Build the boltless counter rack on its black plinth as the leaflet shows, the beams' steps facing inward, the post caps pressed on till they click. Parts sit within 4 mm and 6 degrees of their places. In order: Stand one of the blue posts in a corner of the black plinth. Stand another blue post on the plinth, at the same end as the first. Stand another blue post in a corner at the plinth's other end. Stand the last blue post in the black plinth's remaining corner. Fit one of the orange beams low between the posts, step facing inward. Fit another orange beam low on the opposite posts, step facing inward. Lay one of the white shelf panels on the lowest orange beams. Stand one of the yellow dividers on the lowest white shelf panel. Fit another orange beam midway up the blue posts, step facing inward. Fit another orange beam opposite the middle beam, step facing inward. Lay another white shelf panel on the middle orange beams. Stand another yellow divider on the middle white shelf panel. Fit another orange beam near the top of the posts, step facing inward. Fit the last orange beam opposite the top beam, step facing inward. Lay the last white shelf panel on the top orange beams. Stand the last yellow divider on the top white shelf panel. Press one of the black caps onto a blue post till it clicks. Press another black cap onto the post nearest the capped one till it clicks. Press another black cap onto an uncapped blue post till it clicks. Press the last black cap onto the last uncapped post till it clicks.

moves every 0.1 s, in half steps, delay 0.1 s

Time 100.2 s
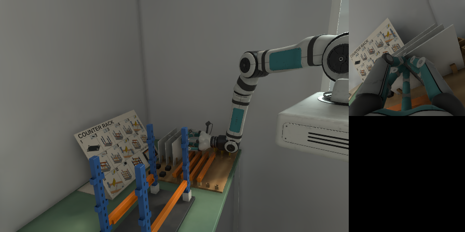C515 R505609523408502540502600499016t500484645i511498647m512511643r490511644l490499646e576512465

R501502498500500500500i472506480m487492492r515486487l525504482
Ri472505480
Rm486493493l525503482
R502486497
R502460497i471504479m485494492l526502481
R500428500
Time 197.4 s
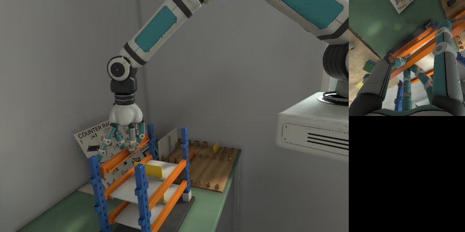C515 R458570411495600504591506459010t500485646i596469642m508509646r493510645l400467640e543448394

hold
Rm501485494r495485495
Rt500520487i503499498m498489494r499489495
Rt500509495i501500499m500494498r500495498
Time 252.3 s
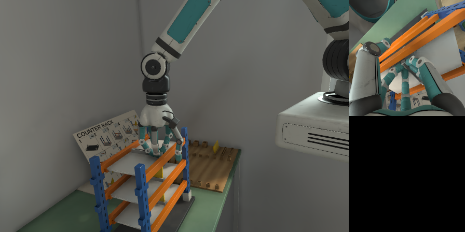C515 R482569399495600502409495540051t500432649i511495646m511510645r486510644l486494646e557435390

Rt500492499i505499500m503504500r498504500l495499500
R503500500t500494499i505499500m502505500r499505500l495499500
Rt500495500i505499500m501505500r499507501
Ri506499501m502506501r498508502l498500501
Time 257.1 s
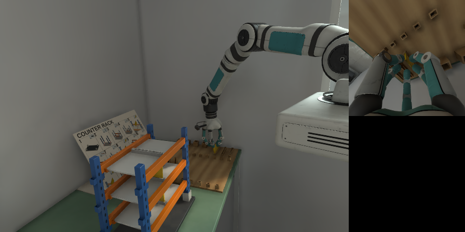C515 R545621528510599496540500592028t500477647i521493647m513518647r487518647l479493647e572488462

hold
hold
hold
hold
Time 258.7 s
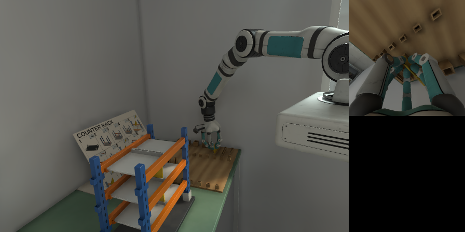C515 R545623528513599495540500592017t500484647i516495647m509513647r490514647l485495647e570493462

Rt500500499i494502499m496495499r500500499l506502499
Rt500499499i494502499m499499499r500501499l506502499
R502500501i494502500l506502500
Ri495502500l502501500
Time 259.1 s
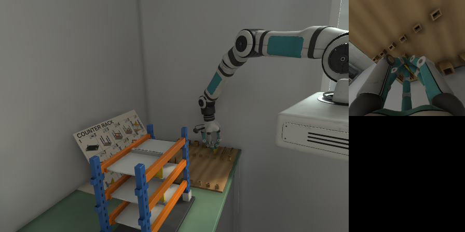C515 R545623527513599495540500592014t500484647i511496647m508510648r490512647l490497647e570493462

R501498498i493503502l500500499
Rt500503499i494503499m497496498r503497498l506502496
Rt500507497i491504492m493491494r507492495l512504493
Rt500508496i489504489m492490493r508490494l514504492
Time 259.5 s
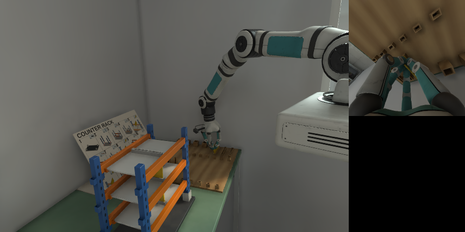C515 R545623528513599495540500592014t500484646i507497650m508510647r490512647l491497647e570493462

Rr507492494
Ri490504492r506493495
hold
Ri491504494
hold
R500492500
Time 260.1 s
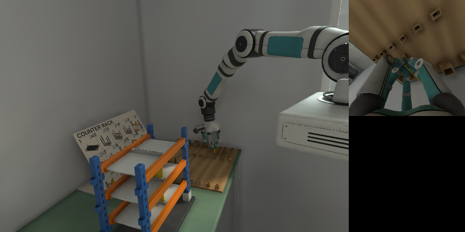C515 R545623528513599495540500592010t500486646i507497647m507509646r492511646l492498647e570493462

R500482500
R497470500
R496462499i492504495m492491493
R490446483500494500500
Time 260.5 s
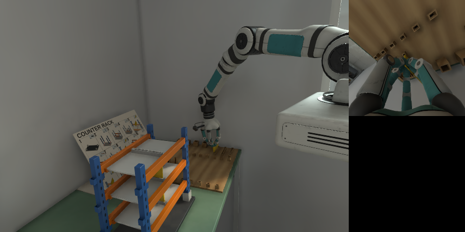C515 R544618528513599495540500592010t500486646i508497647m508509646r492511646l492498647e570491462

R481426456500486503500r506493495l513502492
R469416431498476506500
R463418417498470506500m492490493r507493495l514503492
R460422410500468507500t500507496i491504494m491489492r508491494l515503491
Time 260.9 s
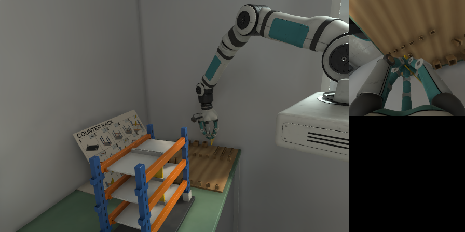C515 R539603517510599496527501596010t500486646i508497647m508509646r492510646l492498647e569474455

R458424406500468507500t500508495i489505493m490487490r508490492l517504489
R458426406498468506500t500509495m489487490r508490492l517504489
R458428406498466506500
R458428406500466507500i490505494l517504489
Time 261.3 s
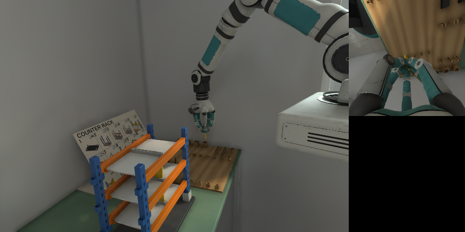C515 R529586497506600499502501600009t500486645i508497647m508509646r492510645l493498646e568454441

R458428406500466507500t501509495
R460428407500466507500
R460428407501468506500
R458428406501468506500
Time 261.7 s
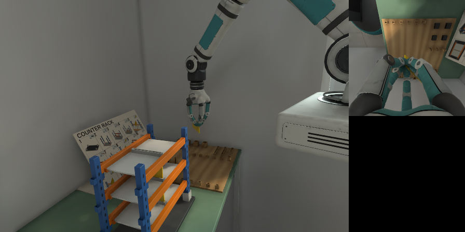C515 R519571476501600501476499597009t500486645i508497647m508509646r493510645l493498646e570439425

R458428406501466506500
R458430406501466506500
R458432406502466507500t501509495m488487489r508491493
R458436403504466505500
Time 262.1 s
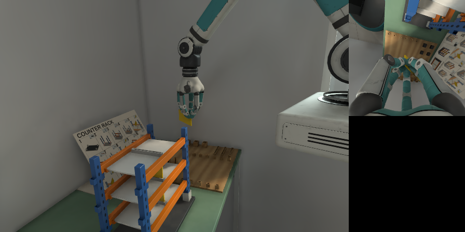C515 R509555455496600503452496588009t500486645i508497647m508509646r493510645l493498646e575429409

R458442400504464505500t501509495m488486489l518503488
R453452397504464505500
R452462394504464505500
R454480392504464505500t501509495
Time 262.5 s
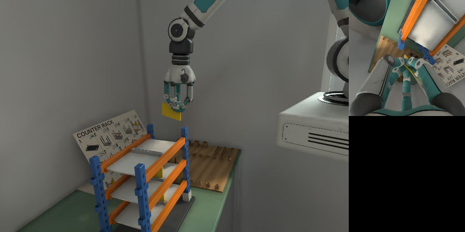C515 R498544432491600505430490571009t500486645i508497647m508508646r493510645l493498646e580424397

R454500392505464506500t501509495
R454520395506466505500t501509495
R458536403505470504500t501509495m488486488
R465544423504476505500t502509495
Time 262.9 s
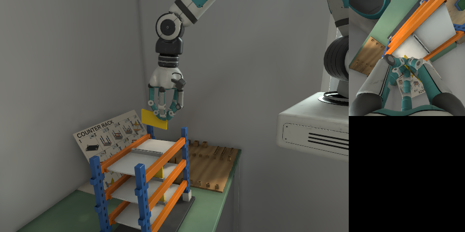C515 R487545408487599507414485549009t500486645i508497647m508508646r493510645l493498646e578424390

R480546450502484504500t502509495
R492534474502490501500t502509494
Rt502508496i491504494m489488490r506493495l516502490
R503500500499500502500t501506497i493503495m490490492r505495496l514501492
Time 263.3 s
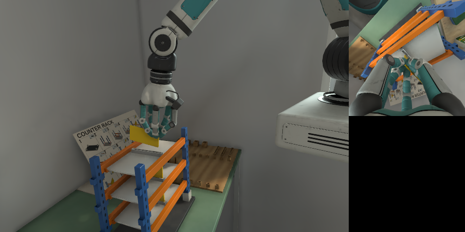C515 R482554399485599508410483539009t500486645i508497647m508508646r493510645l493498646e570427387

Rt501506497
Rt501506497i492504495
Rt501506497i491504495
Rt501506497
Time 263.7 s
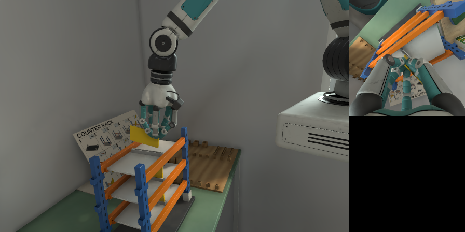C515 R482554399484598507410483539010t500486646i508496647m508508646r492510645l493497647e570427387

R504496501t501506497
Rt501506497
R504498501t501506497
Rt501506497
Rt501507497l514502492
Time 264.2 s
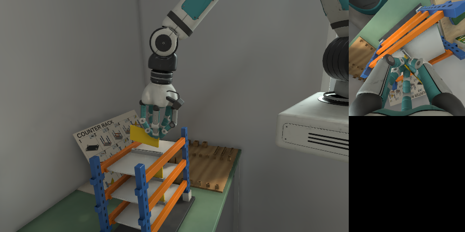C515 R483554399484598507410483539010t500486646i508496647m508508646r492510645l493497647e571427387

Rt501507497
R506502502497500500500t501506496
R508506503496500502500t501506496
R508508503496500502500
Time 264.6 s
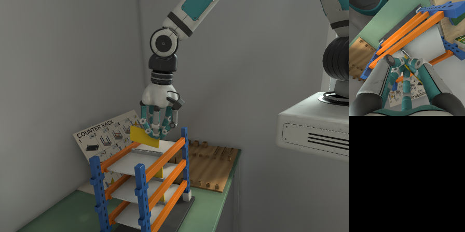C515 R483555399484599506410483540010t500486646i508496647m508508646r492510645l493497647e570427387

R508508503496500502500
R506508502496500502500
R503508502
R504508501
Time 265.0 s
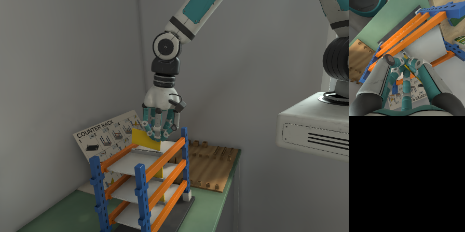C515 R483557399483598503410483540010t500486645i508496647m508508646r492510645l493497647e570427388

R504510501
R506508499
R510504497
R510500497498500496500
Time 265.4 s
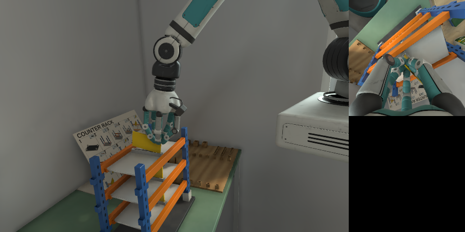C515 R484559399483598503410483540010t500486645i508496647m508508646r492510645l493497647e569428388

R502498501496500489500
R495498504494500485500
R492500504493500482500
R495502504494500485500
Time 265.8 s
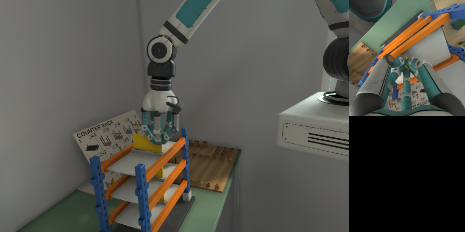C515 R484559399491600500409492541010t500486645i508496647m508508646r492510645l493497647e566429389

R499504502
R502506501498500499500
R504506501
hold
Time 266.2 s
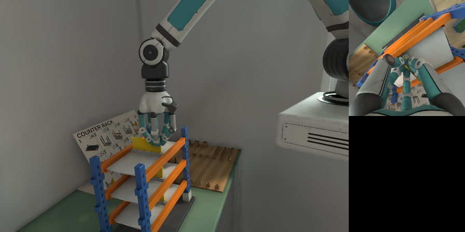C515 R483561400497600497409498541010t500486645i508496647m508508646r492510645l493497647e562432390

hold
Rt501506497m491491492r506496496l513502492
R503498500t501503499i496502498m495495497r503498499l506501497
Rt500499500i501500500m500500501r499500500l500500501
R503496500m500501500l499500500
Rm500500499r500501499
Rt500499500i501500500m500501499l500500499
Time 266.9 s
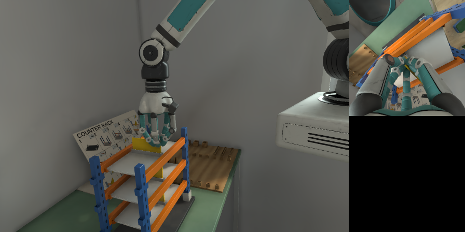C515 R483561400497600497409498541013t500484646i510496648m509510647r491511646l491497647e562432390

Rt500498499m500501499r500501499l499499499
Rt500495500i505499499m503505499r497504500l494498499
Rt500491501i511497499m505509500r495508501l486495499
Rt500488501i515496499m507512500r493511501l482494499
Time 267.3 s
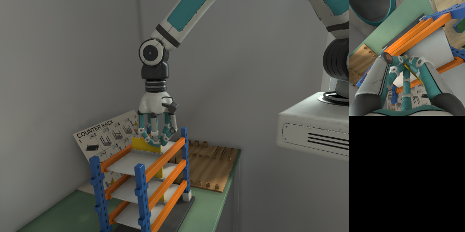C515 R483561400497600497409498541019t500481645i512495647m511512646r490513645l489496646e562432390

Rm505509501r495508501l487496501
R503490500t500496500r497504501l493498501
R503478500t500500501
R504466501t500501500
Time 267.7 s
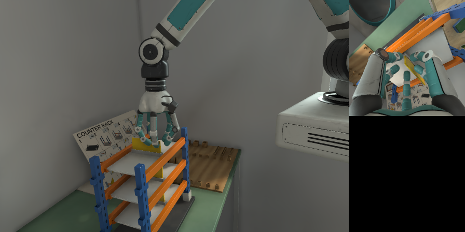C515 R483560400497600497409498541040t500471646i525491646m516522646r484522646l474491646e562432390

R504460505t500501500
R499458537i501500500
R496460575
R494472604501500498500
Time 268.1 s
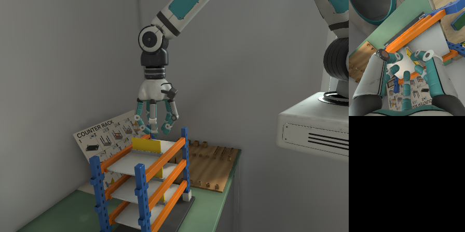C515 R482551405497600497409498541039t500472647i526491646m516522646r484522647l474491646e566430391

R495486616
R494498618
R494504618503500500500
R495514616
